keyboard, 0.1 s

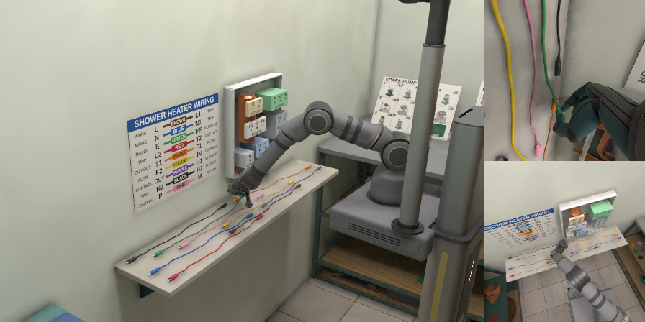R 6 798 1677, 37 66 65, -89 5 45, 1, tips 15 28 91, 15 47 92, 5 38 53. Base. Camera 835, 0 37 93, 100 -1 0

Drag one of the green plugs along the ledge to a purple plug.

> d17 r1 w15 q1 l2 x1
